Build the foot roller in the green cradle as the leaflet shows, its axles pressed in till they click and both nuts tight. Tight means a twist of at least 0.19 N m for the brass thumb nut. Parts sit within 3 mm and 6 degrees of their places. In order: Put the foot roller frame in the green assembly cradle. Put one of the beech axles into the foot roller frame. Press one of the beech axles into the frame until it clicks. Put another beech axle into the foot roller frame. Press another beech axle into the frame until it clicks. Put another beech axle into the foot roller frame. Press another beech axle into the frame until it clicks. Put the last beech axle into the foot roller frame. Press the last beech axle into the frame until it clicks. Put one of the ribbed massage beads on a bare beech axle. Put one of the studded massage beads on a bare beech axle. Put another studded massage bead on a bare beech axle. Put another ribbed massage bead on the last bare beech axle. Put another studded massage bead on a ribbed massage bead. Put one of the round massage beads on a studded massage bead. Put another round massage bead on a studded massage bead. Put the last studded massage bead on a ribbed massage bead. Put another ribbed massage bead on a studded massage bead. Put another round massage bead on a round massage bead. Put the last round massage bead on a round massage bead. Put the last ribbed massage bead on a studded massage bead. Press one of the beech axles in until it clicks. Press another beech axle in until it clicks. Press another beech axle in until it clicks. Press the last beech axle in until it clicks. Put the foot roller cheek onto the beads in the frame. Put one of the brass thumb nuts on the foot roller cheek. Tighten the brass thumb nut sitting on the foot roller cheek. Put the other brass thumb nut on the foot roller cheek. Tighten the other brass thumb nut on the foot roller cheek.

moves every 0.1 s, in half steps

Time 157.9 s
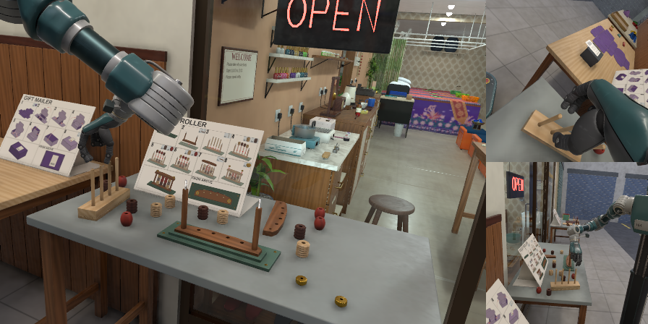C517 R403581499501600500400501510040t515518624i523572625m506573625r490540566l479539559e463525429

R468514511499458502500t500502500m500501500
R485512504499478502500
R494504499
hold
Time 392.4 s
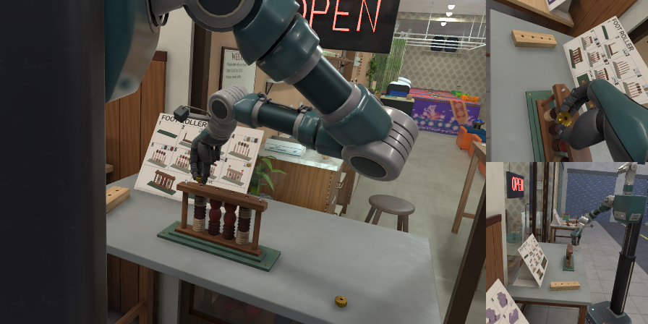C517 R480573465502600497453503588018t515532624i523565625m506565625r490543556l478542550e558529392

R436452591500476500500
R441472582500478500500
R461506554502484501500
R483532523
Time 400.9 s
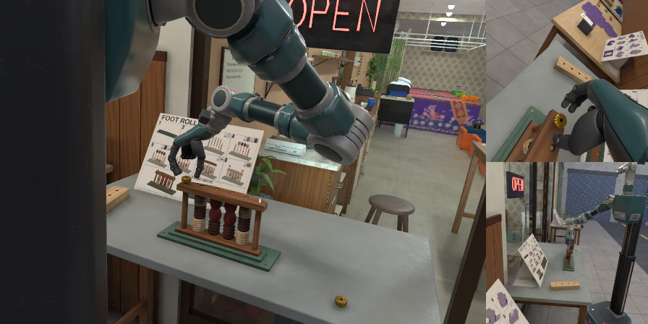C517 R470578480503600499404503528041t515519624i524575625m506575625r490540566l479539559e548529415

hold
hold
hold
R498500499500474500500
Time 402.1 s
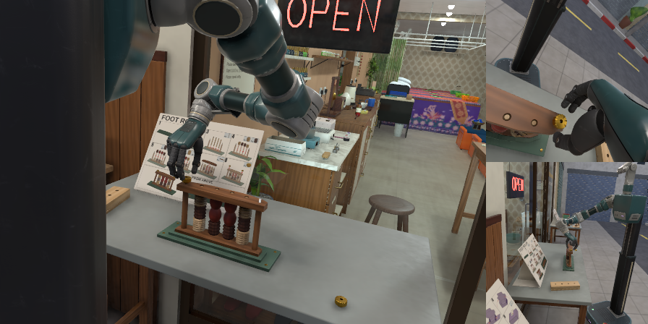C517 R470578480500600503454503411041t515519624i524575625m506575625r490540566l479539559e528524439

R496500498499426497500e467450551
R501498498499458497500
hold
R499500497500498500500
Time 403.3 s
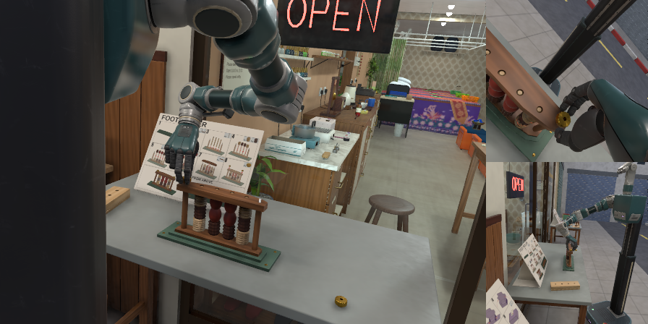C517 R470581480500600503488503401028t515525624i524568625m506568625r490540566l479539559e522519445

Rt500505499i499499500m500498500r500500499l500501499
Rt501509497i499496499m500496498r500500497l500500498
Rt501514497i499492499m500492498l501500497
R498498499500504500500r500500497l501500497
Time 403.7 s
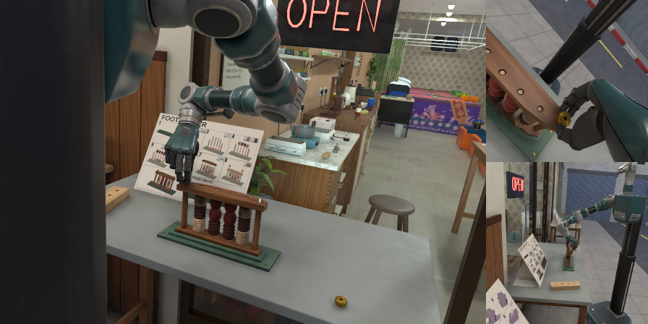C517 R470582481500600503488503401020t515531623i523566625m506565625r490540564l479539558e522519445

R499498497500522500500t501511497i499494499r500500497
R499498497500546500500t501512497i499493498m500493498r500500497l500500498e527502484
R499498497500570500500r500500497l500500498
R499498497500586500500r500500497l500500498
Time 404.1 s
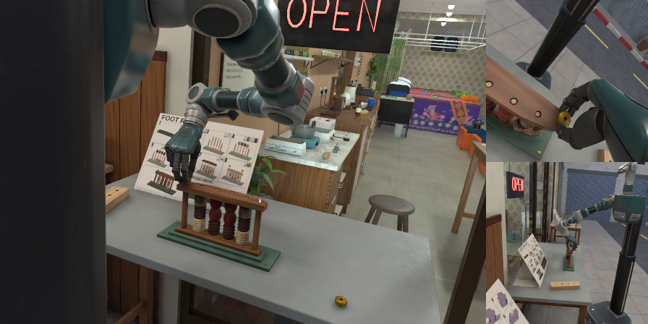C517 R470582481501600502459503409019t515531624i523565625m507565625r490540560l479539555e527520442

R500498496500592500500
R500498496500594500500r500501498l500501498
R500498496500594500500e563506443
R499498497502594501500
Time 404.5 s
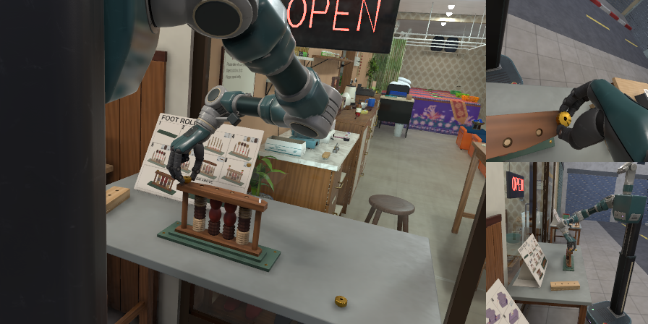C517 R470582480503600501416503446019t514531624i523565625m507565625r491540558l479540553e540523432

R499496497502592501500t503513496r499501499l500501499
R500496496502592501500
R498498495502594501500
R498498495502594501500t503512496m499492497r500501499l500501499
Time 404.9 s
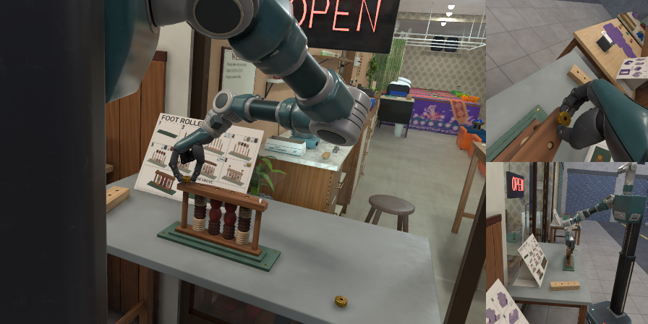C517 R470582480503600499402504518018t514532624i524565625m507565625r490541557l478541551e550523420

R497498496500592500500
R497498496500592500500
R495498497502594501500
R495498497502594501500
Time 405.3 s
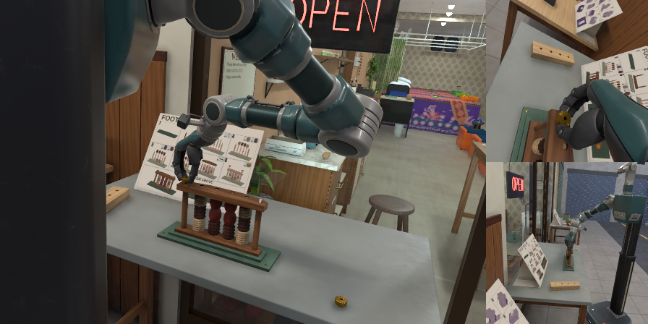C517 R470582479502600497434503575018t515531624i524565625m506565625r490542556l478542551e551527412

R496498498501594498500
R496498500501594498500
R496498500501594498500
R496498500501594498500
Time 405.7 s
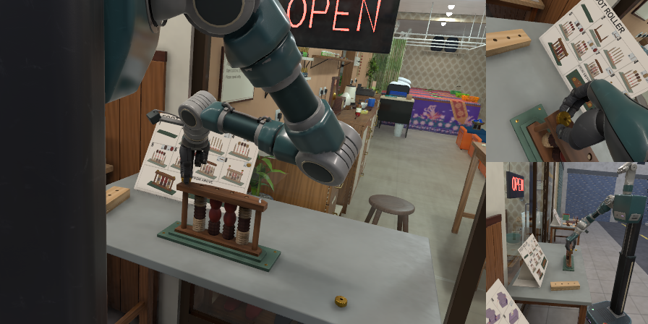C517 R470582480499600497486503599018t515531624i523565625m506564625r490542556l478542551e541540409

R497498501501594498500
R497500501499592497500e408548516
R498500499499582497500
R496498498499564497500
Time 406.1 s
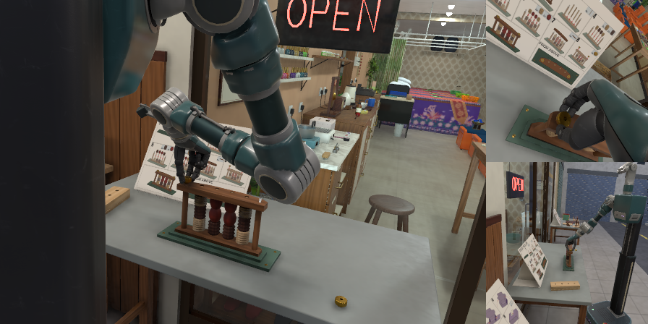C517 R470582480497600498554504584018t515531624i523565625m506564625r490542556l478542551e523550411

R496498498499538497500
hold
hold
Rt502510497i500496499m500495498r500501500
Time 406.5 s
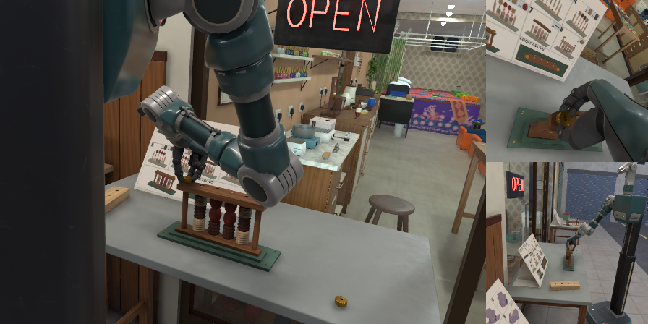C517 R469582480497600498567503574018t515531624i523565625m506564625r490542556l478542551e518552412

Rt501503500i500499500m500498500
Rt500499500i500501500m500501500r500499500
Rt500499500i500501500m500501500r500499500
R498498499t500499500i500502500m500502500
Rt500498500i500503500m500503500
Rt500494500i500506500m500506500r500500501l500499501
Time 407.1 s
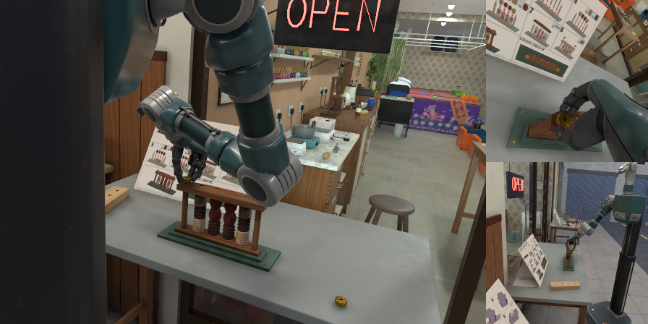C517 R469581480498600498567503574024t514528624i524567625m506567625r490542556l478542551e518552412

Rt501490500i500508500m500508500r500498503
Rr500499506l500499504
Rt500495500m500504500r500499504l501499503
Rt500499500r500500503l501499506
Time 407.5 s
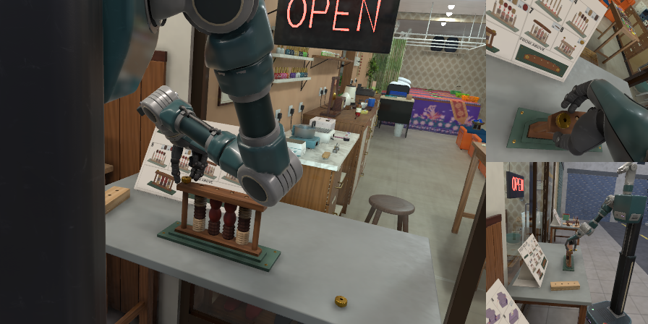C517 R469581480498600498567503574041t515518624i524575625m506574625r490540561l478540554e518552412

Rr500500502
R497498496r500500502l500499504
R497492496r500500502l500500502
R497486496500496500500r500500502
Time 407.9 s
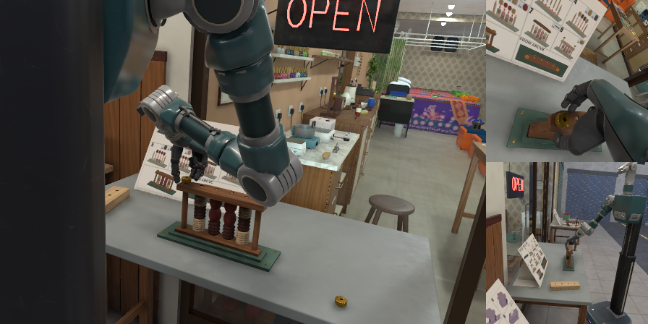C517 R469581480498600498567503574041t515519624i524575625m506575625r490540563l478539559e518552412

R498482499500470500500r500500502
R498484499501438498500r500500502e568470497
R499490497501408498500e600454490
R500496496500390500500e612438487
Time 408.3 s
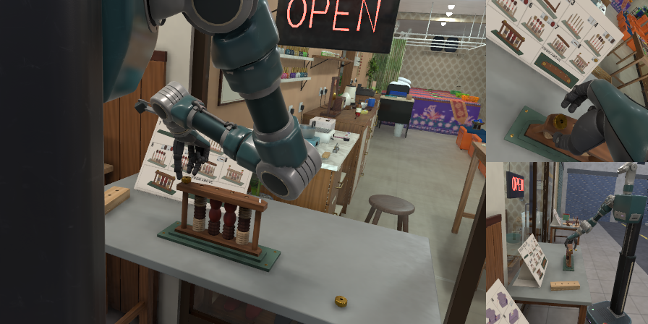C517 R469578480500600497534503594041t515519624i524575625m506575625r490540566l478540559e529547412

R498498495499380502500
R497496496499378502500
R497496496501382503500
R498496499501386503500e563408530
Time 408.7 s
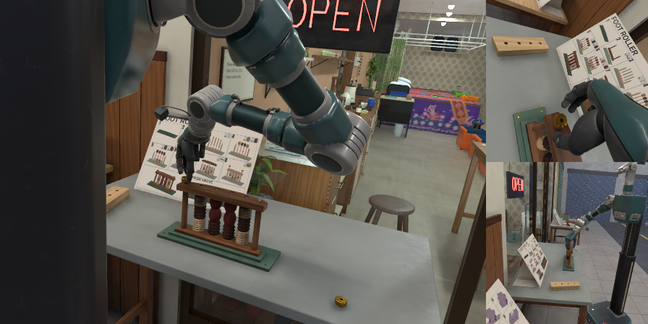C517 R470578479503600497452504588041t515519624i524575625m506575625r490540566l478540559e548532411

R498496499501394503500e548394552
R499496502501404503500e528396562
R502498501501410503500e506424556
R502500501499410502500
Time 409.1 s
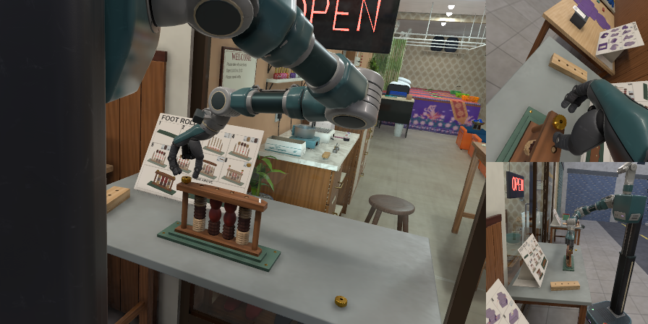C517 R470578480504600499406504535041t515519624i524575625m506575625r490540566l478540559e554513423

R498498499500408500500
R496498498500400500500
R496500498500388500500
R496500500500380500500
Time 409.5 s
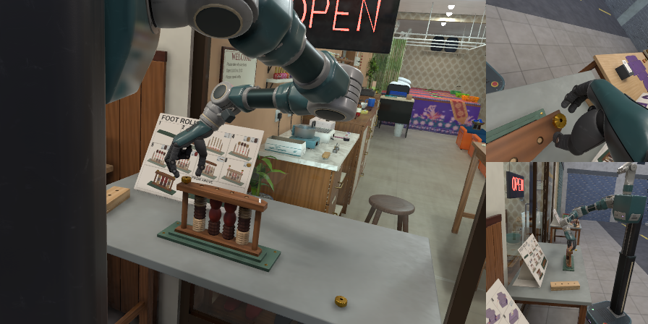C517 R470578480503600502403504475041t515519624i524575625m506575625r490540566l478540559e545514433

R496500498498376499500e414494572
R497500496499376497500
R496498498501376498500
R497500496501388498500e426484549
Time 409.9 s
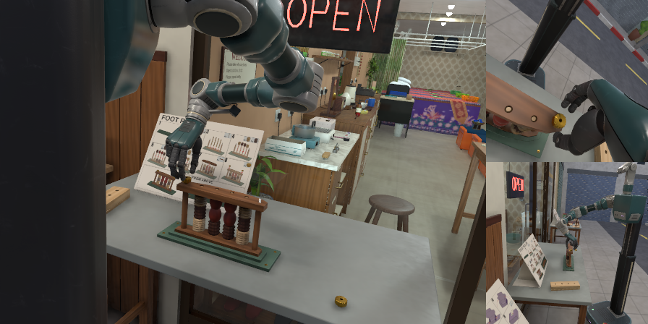C517 R470578480500600503467503406041t515519624i524575625m506575625r490540566l478540559e529512446

R499500497501404498500
R501500498502434496500
R498498499500468496500
hold
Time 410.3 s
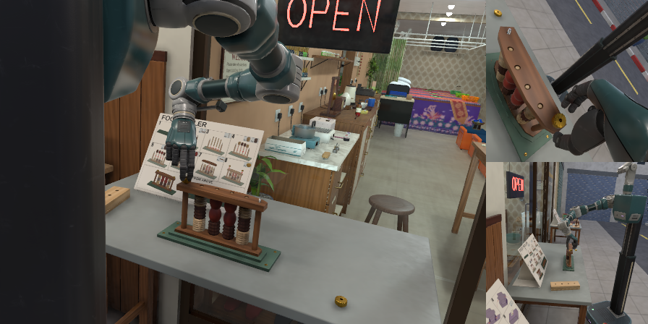C517 R470578480499600503515503401041t515519624i524575625m506575625r490540566l478540559e521510451

hold
hold
R499514497t500505500i500495500m500494500
R499524497t500511500i500490500m500489500
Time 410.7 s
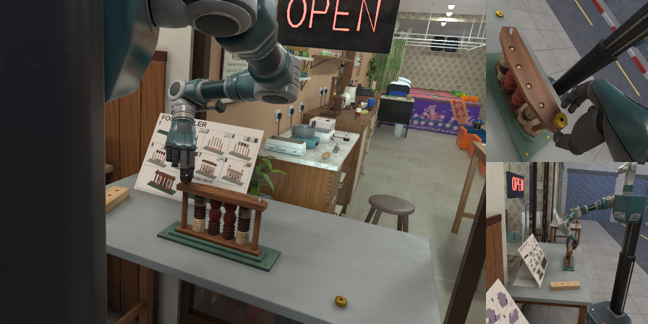C517 R470580480500600503516503401036t515521624i524572625m506572625r490540566l478540559e520510451

R499520497t500512500i500489500m500488500
R498506499t500502500i500499500m500499500
Rt500506498i499497499m500497498r500500498l500500499
Rt501511497i499495499m500495498r500500497l501500497
Rt501514497i499493499m500493498
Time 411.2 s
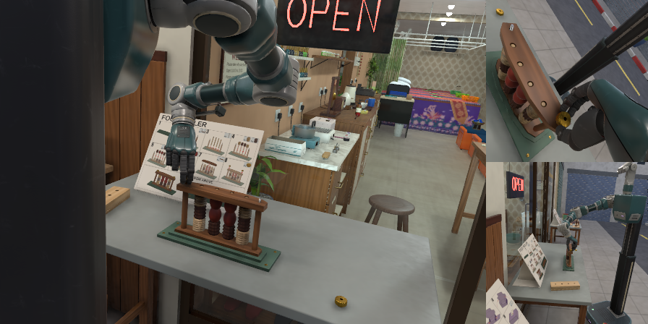C517 R470582481500600503515503401020t515530623i523565625m506565624r490540564l479540558e519511451

R498498499500504500500t501512497r500500497
R499498497500522500500i499493498m500493498r500500497l500500498
R499500497500546500500t501512497l500500498
R499498497500570500500r500500497l500500498e536510480
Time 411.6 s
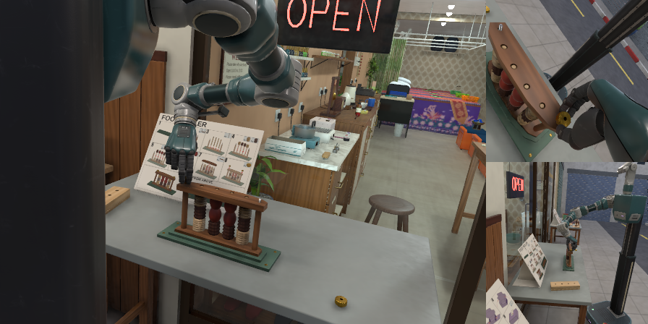C517 R470582481500600503500503400019t515531624i523565625m506564625r490540561l479540555e522512449

R499498497502584501500l500501498
R501498498502590501500r500501497l500501498
R501498498499592502500e562508459
R499498497499594502500t502512496l500501498
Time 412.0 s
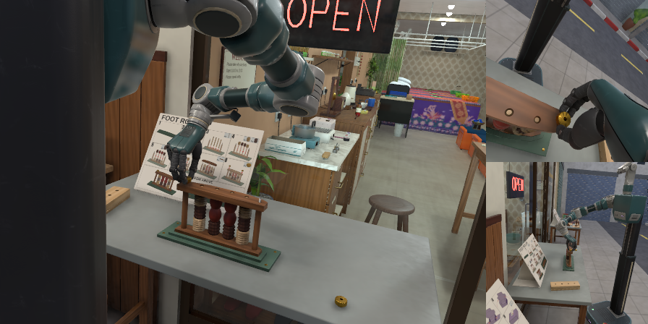C517 R470582480502600502442503419019t514531624i523565625m506564625r491541558l479541553e533514442

R499498497500594500500r499501499
R500498496500592500500
R502496496502592501500e562496445
R500496496502592501500r500501499
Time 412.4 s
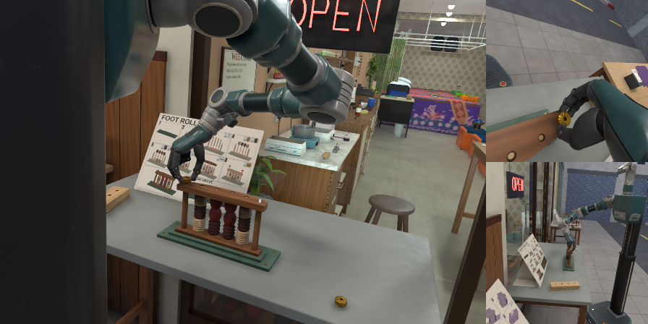C517 R470582480504600501404504472019t515531624i523565625m506564625r490541557l478541551e546515431

R500496496501592503500
R498498495499590502500
R496498494500588500500e528508456
R496498494500586500500e515536450
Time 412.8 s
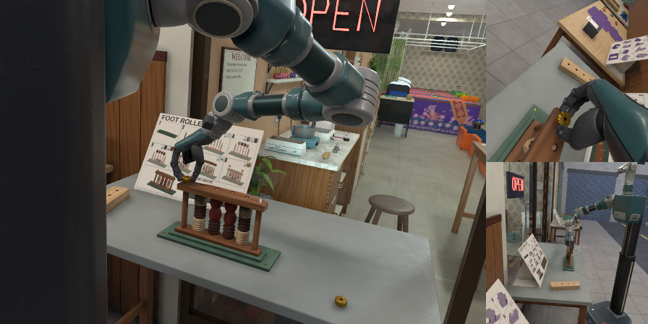C517 R470582480503600498407503535019t515531624i523565625m506564625r490542556l478541551e554514422

R498498495502586501500
R497500496501588498500
R496500498501590498500
R496500498501592498500
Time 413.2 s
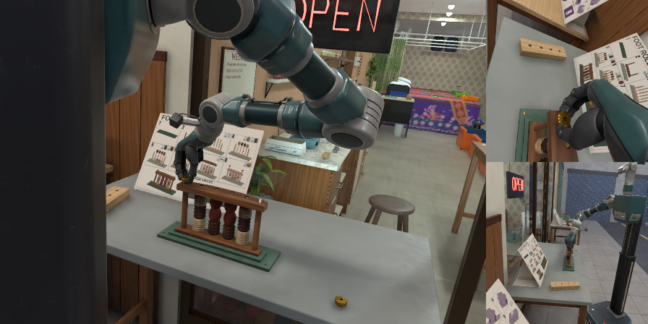C517 R470582479501600497438503579019t515531624i524565625m506564625r490542556l478541551e552524415

R496498498501594498500
R498498499501594498500
R497498501501594498500
R497498501501594498500
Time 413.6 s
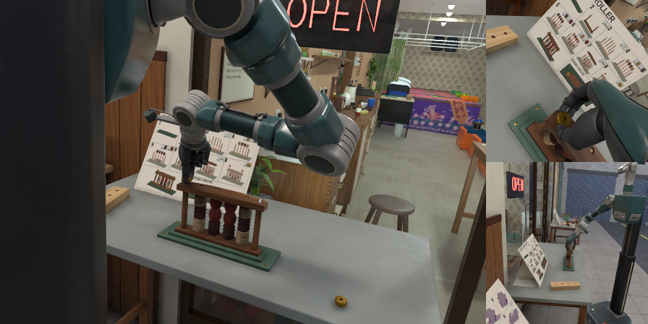C517 R470582480498600497508503600019t515531624i524565625m506564625r490542556l478541551e541537413

R498500499499592497500
R496500498499582497500
R496500498499568497500
R498498499499542497500
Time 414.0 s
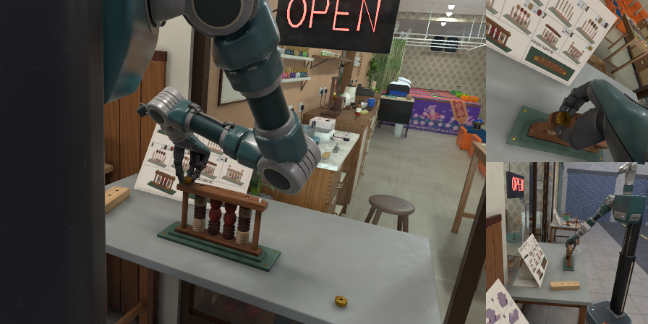C517 R470582480497600498561504579019t515531624i523564625m506564625r490542556l478541551e525547415

R499498497499518497500
hold
hold
Rt502511498i499495499r500501499
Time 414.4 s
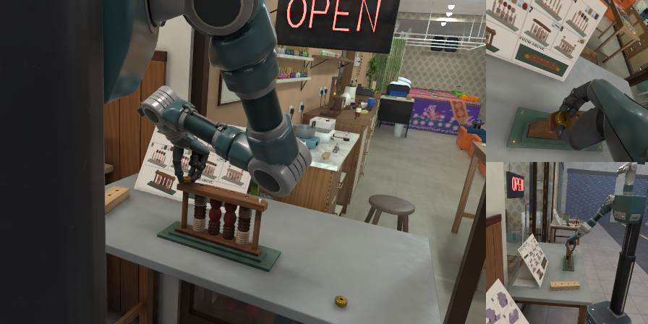C517 R470582480497600498567504574019t515530624i523564625m506564625r490542556l478541551e522548416

R498498499t501504499i500498499m500498499
Rt499500500i500501500m500501500r500499500
Rt500499500r500499500
Rt500499499i500502500m500502500
Rt500498499i500503500m500503500
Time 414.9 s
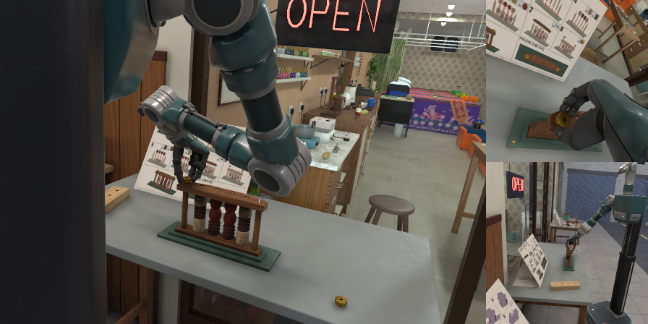C517 R470582480498600497567503574023t515528624i524566625m506565625r490542556l478541551e522548416

Rt500496500i500505500m500505500r500500501
Rt500491500i500508500m500509500r500499504l501498503
Rr500499503l500498505
R497498496t500495500r500499506l500498504
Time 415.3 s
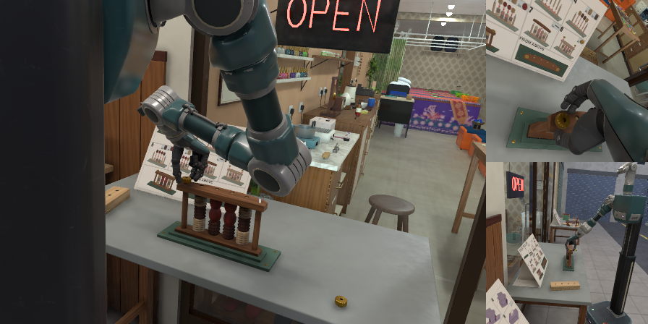C517 R470582480498600497567503574038t515520624i524573625m506573625r490541559l479540554e522548416

hold
Rr500499503l501500502
Rr500500502
R498494499r500500502
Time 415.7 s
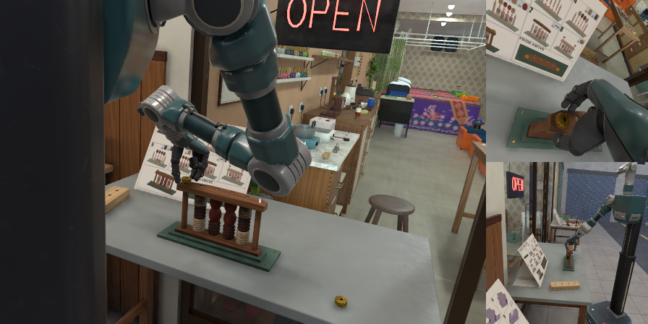C517 R470581480498600498567503574041t515519624i524575625m506575625r490540563l479539557e522548416

R498486499500498500500r500500502l500500502
R496482498501476498500r500500502e527482504
R497484496501448498500l500500502e556470498
R499490497500418500500e587454490
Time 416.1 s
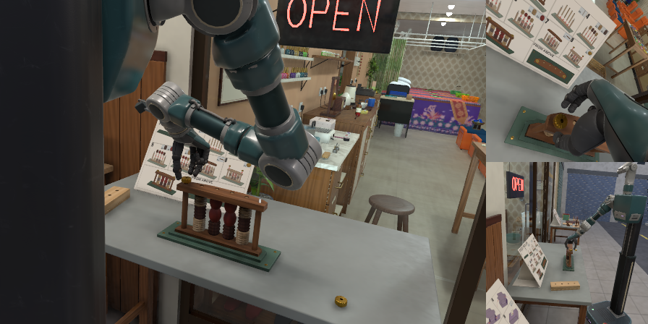C517 R469578480499600497548503588041t515519624i524575625m506575625r490540566l479539559e527545417

R499494497500396500500e602442482
R500496496500384500500
R498496495499382502500
R497496496501384503500
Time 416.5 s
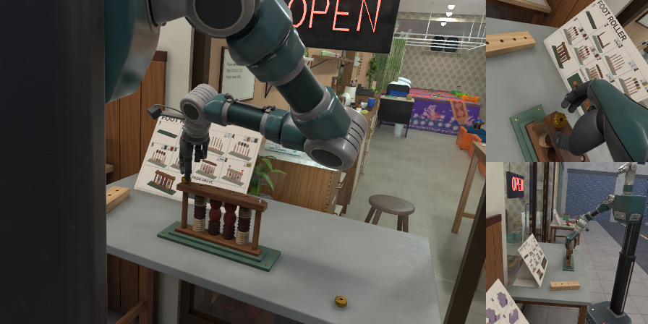C517 R470578479502600496469504595041t515519624i524575625m506575625r490540566l479539560e546532414

R498496499501388503500e558418512
R497496501501398503500e543408536
R499496502501408503500e527402551
R499498502501416503500e512410554
